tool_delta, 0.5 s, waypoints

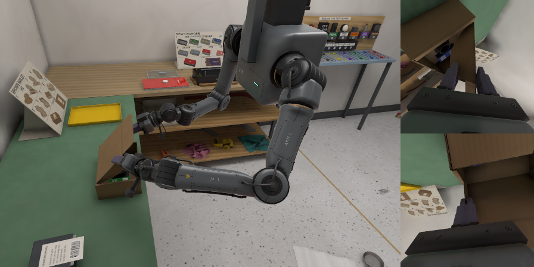R -294 671 967, -89 39 -23, 26 1 -97, 2. L -259 653 742, -68 40 61, -61 -78 -16, 45. Base. Camera 1632, 3 56 83, 100 -5 0

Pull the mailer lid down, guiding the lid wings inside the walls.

R500500499499499500528 L500498500500500500486 B500500500
